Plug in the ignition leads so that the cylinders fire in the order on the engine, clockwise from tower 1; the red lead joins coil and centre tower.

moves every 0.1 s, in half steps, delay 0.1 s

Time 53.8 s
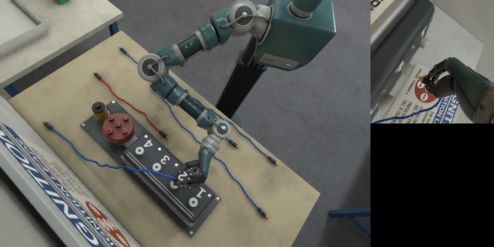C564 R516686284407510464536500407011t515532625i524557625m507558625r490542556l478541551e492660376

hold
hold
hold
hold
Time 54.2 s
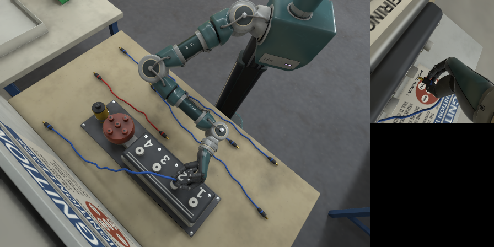C564 R516688284408509463537500407011t515532625i524557625m507558625r490542556l478541551e492661377

hold
R504504501498500503500
R506508499495500504500
R506512499494500505500
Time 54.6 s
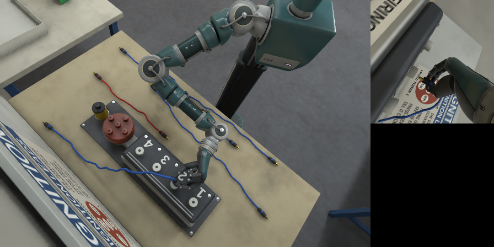C564 R516689284408508463537499407011t515532625i524557625m507558625r490542556l478541551e492661376

R504508498495500504500
R504504501496500502500
hold
hold
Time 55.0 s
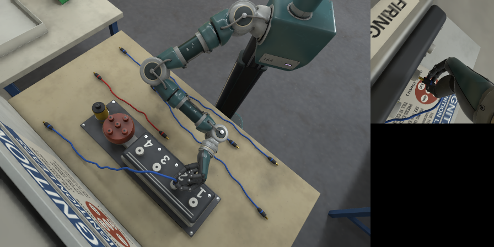C564 R516690283407505462537497407011t515532625i524557625m507558625r490542556l478541551e494663376

hold
R503502500
R503508500
R503510500
R502510501
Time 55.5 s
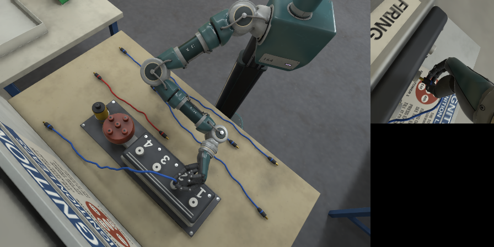C564 R516692283407505463537497407011t515532625i524557625m507558625r490542556l478541551e494663376

hold
hold
hold
R503504502t505534485i496484493m498484492r500501499
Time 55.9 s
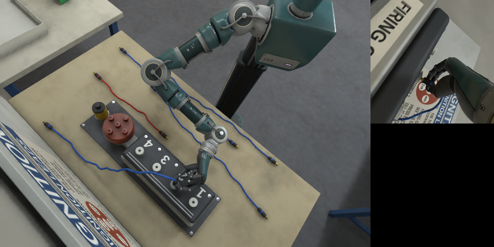C564 R516692283407505462537496407011t515532625i524557625m507558625r490542556l478541551e494664376

R502512504498500499500t505537483i496482492m498483491
R502518504497500498500t506538482m499482491
R502522504498500496500
R502520504498500496500i495482492
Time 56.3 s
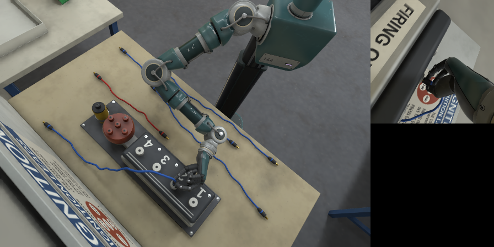C564 R516694283407505462537494407009t514532625i526556625m500556625r490543556l478541551e495665376

R501522506496500495500i494482491
R500522507496500495500
Rm505482490
hold
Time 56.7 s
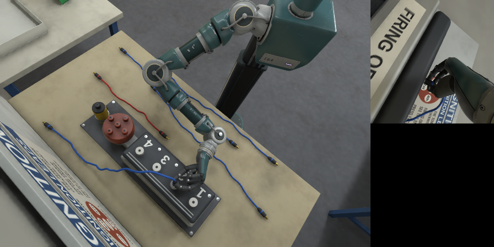C564 R516695283408506462537490408010t511533624i521557625m500558626r490543556l478541551e495666377

hold
hold
hold
R499512504506500499500
R500510503511500498500
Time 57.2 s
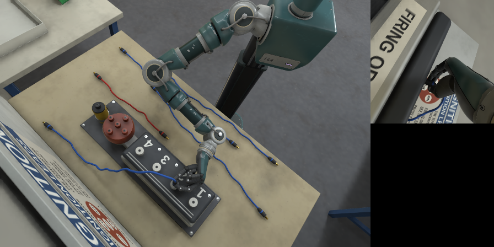C564 R516696283408506462537490408010t509533624i520557625m506558626r490543556l478541551e495666377

R499514502516500499500t513536483i500481492m499481490
R500522500516500499500
R500520503513502499500
Rt508538482i495484493m496483491
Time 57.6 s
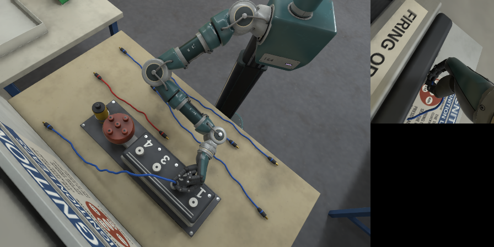C564 R516696283408508462538496407009t512533625i526556625m509558625r490543556l478541551e495665376

R499520504506500499500
hold
hold
hold
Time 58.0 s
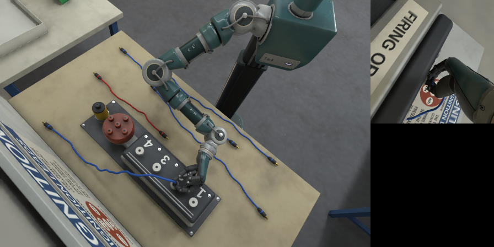C564 R516697283408509463537498407009t510533624i524556625m510557625r490543556l478541551e495665376

R500502503503500500500t505520493i498492497m497491496
R499502504t501500500i501500500m501500500
R496500505504500498500t500499500i500501500m501501500
R498494506t500499500i500501500m501501500
R502490507t500499500i500502500m500501500
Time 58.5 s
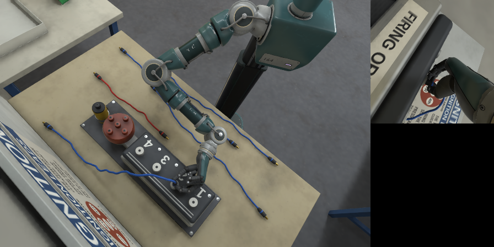C564 R516696283408510463537498407013t510531625i525558625m511559626r490543556l478541551e495665376

R508486506t500498499i500502499m500502499
R522484511t502494500i500508499m499508499r500499504l500500502
R538482515500502500500t503496500i500509499m497508499r500499503l500499503
R550476519500504493500t504498500i499505500m498505500r500498507l501498506
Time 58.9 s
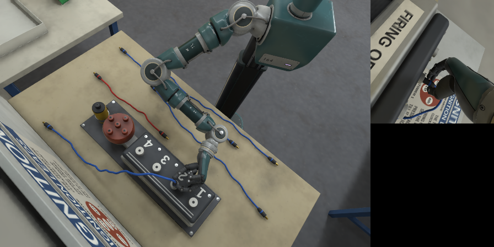C564 R517694284408511463537499407019t511528624i525562625m511563625r490542556l478541551e494664377

R553470519501510481500i499501501m497501501r500499504l500499503
R545466516502516467500
R536466512501520454500t501499500i499500500m498500500r500500502l500500502e516506475
R527464510499522447500r500499503e514502478
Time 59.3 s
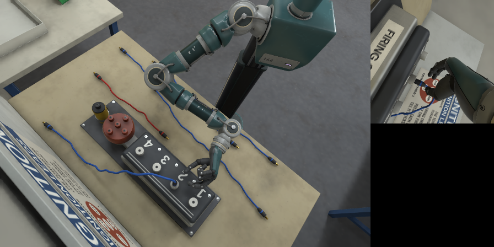C564 R527689288408523469531496405026t514526624i524568626m507568626r490541562l478540556e498667373

R523462509496522445500i500501500r500500502e512502484
R523462509493520445500r500500502l500500502
R523464509490520446500t500499500i500501500m500501500
R523464509487518446500l501500501
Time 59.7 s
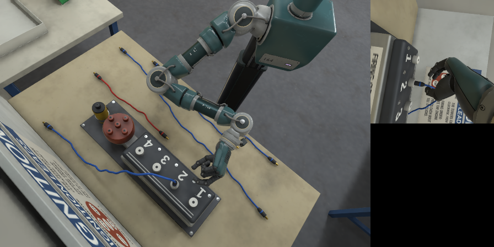C564 R532683290419556481513485402028t515525624i524568625m506568625r490540565l478540558e501668369

R523466509484516447500t500499500i500501500m500501500l501499501
R525466510481516449500m500501500
R525468510478514449500t500499500i500501500m500501500e503514512
R529470508473512448500i500501500m500501500e503516517
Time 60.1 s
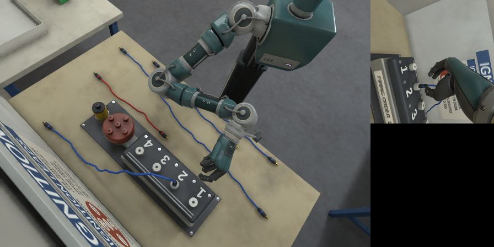C564 R537678292444581482493473404030t515525624i524569625m506569625r490540566l479539560e503671369

R529472508472510450500t500498500i500501500m500501500
R530476507470510453500t500499500i500501500
R532480504469508458500t500499500i500501500m500501500
R535484503472506464500
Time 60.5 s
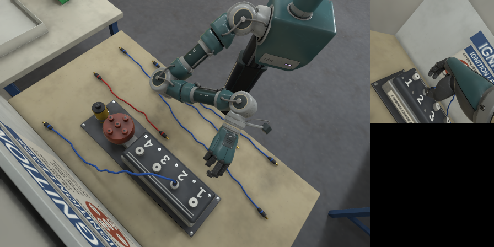C564 R544672292473591468474461412032t515523624i524570625m506570625r490540566l479539560e504675373

R536484502477504474500
R534486500486502485500
R533488499494500495500
R523492499
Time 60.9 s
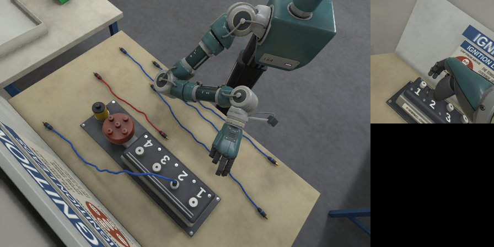C564 R551669292490588454462454420033t515523624i524571625m506571625r490540566l479539560e508681375

hold
hold
hold
hold
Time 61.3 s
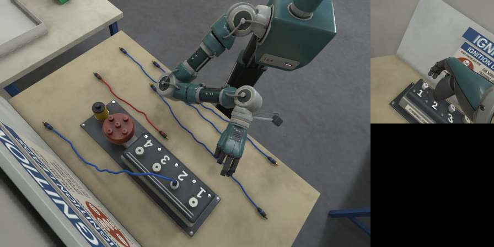C564 R554668292490588453462453420033t515523624i524571625m506571625r490540566l479539560e510682373

hold
B497495500
B493487500
B487476500
B482467500
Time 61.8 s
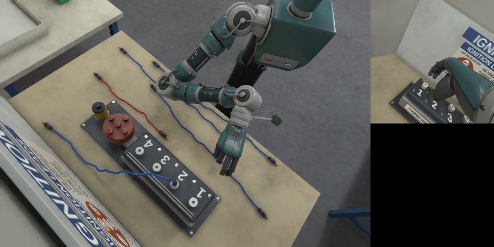C564 R553669293490588454463453420033t515523624i524571625m506571625r490540566l479539560e508682375

B477459501
B474453501
B472449501
B471447500
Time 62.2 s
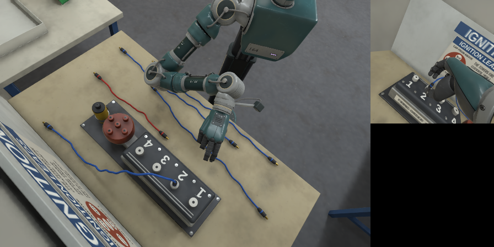C564 R539668305490588453463453420033t515523624i524571625m506571625r490540566l479539560e494682387

B472447501
B473450501
B475454501
B478460500
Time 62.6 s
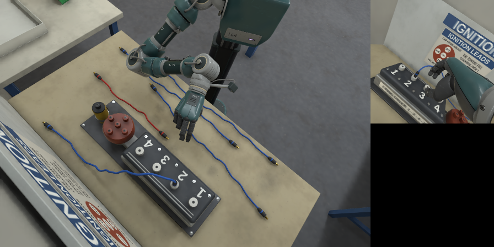C564 R520668320490588453463453420033t515523624i524571625m506571625r490540566l479539560e476682402

B482467500
B487477500
B492486501
hold
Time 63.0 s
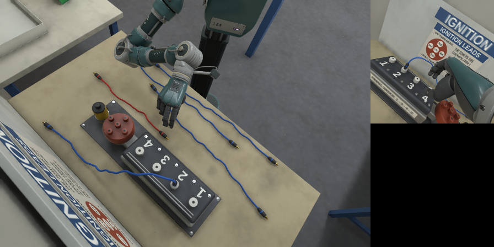C564 R508668331490588453463453420033t515523624i524571625m506571625r490540566l479539560e464682412

hold
hold
R500498503
hold
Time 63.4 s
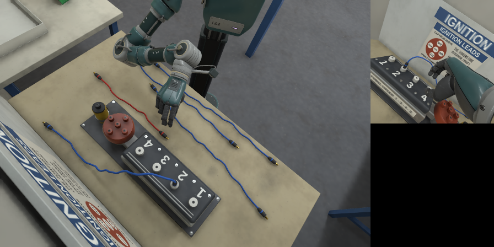C564 R508668331490588453463453420033t515523624i524571625m506571625r490540566l479539560e463682413

hold
hold
hold
hold
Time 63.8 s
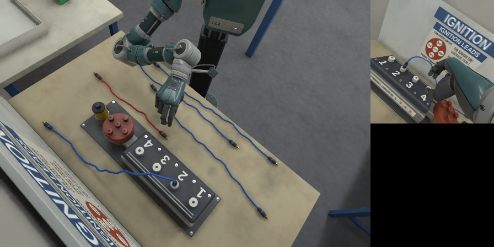C564 R507668332490588453463453420033t515523624i524571625m506571625r490540566l479539560e463682413

R506498499
R519494491497496498500e497490490
R536490477495494494500e493478475
R553486464491490491500e492464460
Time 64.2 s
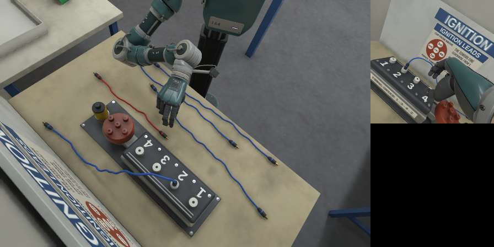C564 R509668330492587452464453420033t515523624i524571625m506571625r490540566l479539560e463681412

R566484457491488489500e493454448
R573484454491486486500e492444442
R573484454492486487500e492434442
R566488457494488488500e492430447
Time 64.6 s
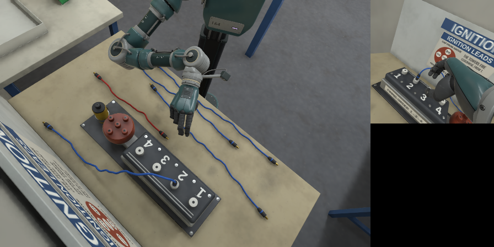C564 R523665321503584447466451420033t515523624i524571625m506571625r490540566l479539560e462672402

R555490461494490488500e490430456
R544494467494492491500e493436462
R529494474498496493500e496448472
R519496484499498494500e497464483
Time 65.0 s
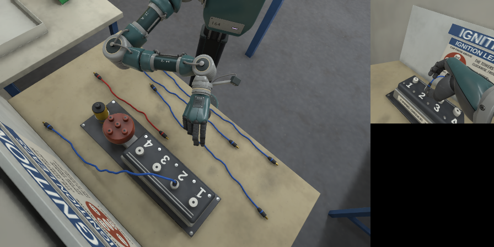C564 R533663312512582444468450420033t515523624i524571625m506571625r490540566l479539560e461658391

R509498494500498497500e496482495
Re497494500
hold
hold
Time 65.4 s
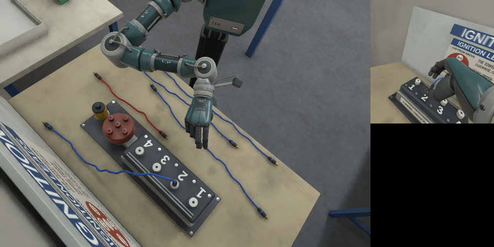C564 R535663311514582444467450420033t515523624i524571625m506571625r490540566l479539560e461654389

hold
R485502507
R465504511502502501500
R439506520506504502500
R424510526508504503500t500499500i500501500e444482556
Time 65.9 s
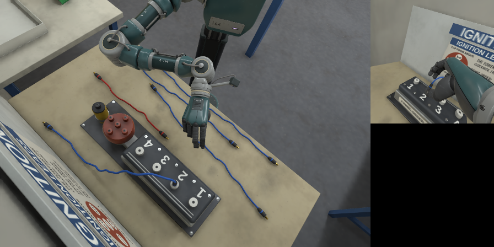C564 R531663312514582444467450420033t515523624i524571625m506571625r490540566l479539560e458654392

R400512531510506503500e433474575
R385514535512508504500m500501500e427468590
R376514538514508505500e431464601
R376514538514506505500e438458606
